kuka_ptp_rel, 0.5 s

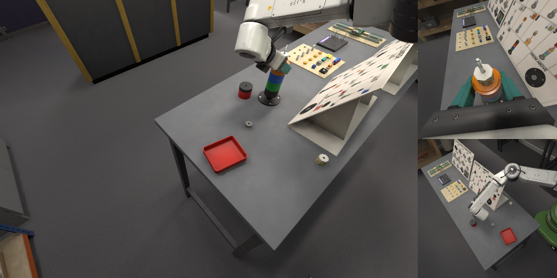R joints 57 96 -116 71 -127 85 114, 844 -416 159, -1 -80 -60, -100 1 0, 55. Torso joints 454. Base. Head -36 54. Camera 501 152 545, 48 -34 -81, -59 -81 0

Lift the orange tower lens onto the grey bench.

PTP_REL {A1 1.80, A2 5.93, A3 2.98, A4 2.91, A5 3.85, A6 2.58, A7 -3.26}
GRIP(46.7)
